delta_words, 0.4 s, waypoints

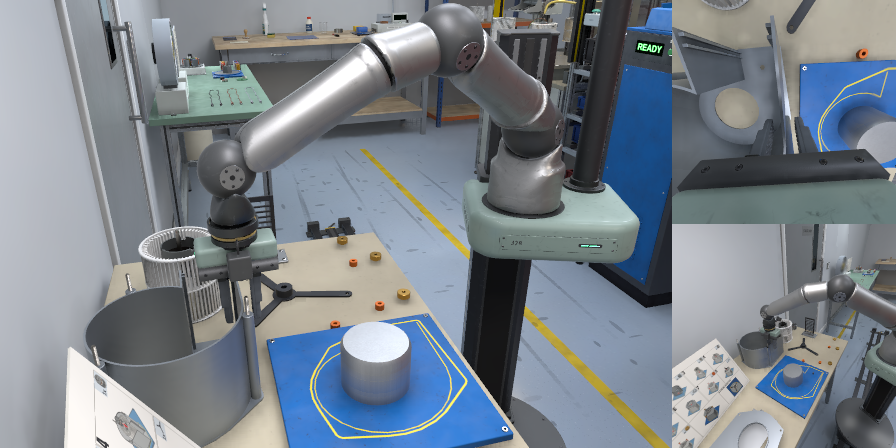R -149 456 682, 0 100 1, 96 0 29, 30. Base. Camera 586, -1 42 91, 100 2 0

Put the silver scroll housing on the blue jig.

R right 1 down 14 tipaway 0 close 1 B500500500
